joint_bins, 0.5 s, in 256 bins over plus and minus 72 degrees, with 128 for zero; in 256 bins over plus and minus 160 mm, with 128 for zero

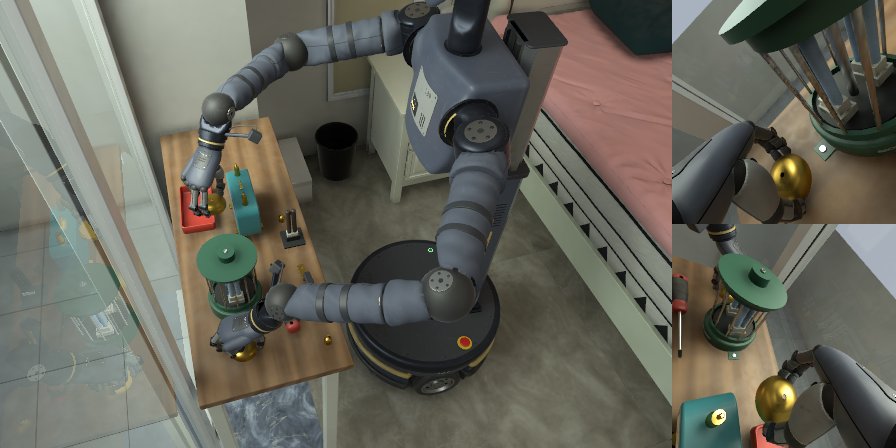R joints 78 13 -75 70 74 -60 0, 630 59 138, 1 0 -100, 57 82 0, 55, tips 15 10 124, 24 80 125, 6 80 125, -10 41 56, -22 41 51. L joints 75 64 -97 87 67 -34 27, 600 377 14, 0 0 -100, -99 16 0, 55, tips 15 -9 124, 24 -78 125, 6 -79 125, -10 -43 56, -22 -41 51. Torso joints 667. Base. Camera 517 990 1124, -13 -63 -77, -98 18 1

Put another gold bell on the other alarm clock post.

133 156 129 165 114 116 173 108 128 128 128 128 128 128 128 128 128 128 129 127 128 128 128 128 128 128 128 128 128 128 108 128 128 128 128 128 128 128 128 128 128 128 128 128 128 128 128 128 128 128
